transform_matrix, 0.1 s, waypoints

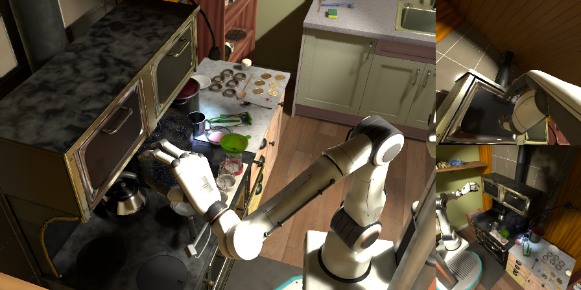R 625 136 1265, 87 -42 -26, 12 -33 94, 45, tips 21 34 177, 34 100 178, 9 100 178, -14 57 94, -30 56 84. Base. Camera 323 899 2056, 12 -74 -66, -99 -17 0
matrix: 0.480 0.119 0.869 0.625 0.844 -0.333 -0.420 0.136 0.239 0.935 -0.260 1.265; gripper: 0.045; thumb: 0.021 0.034 0.177; index: 0.034 0.100 0.178; middle: 0.009 0.100 0.178; ring: -0.014 0.057 0.094; little: -0.030 0.056 0.084
base: 0.000 0.000 0.000

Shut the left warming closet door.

done
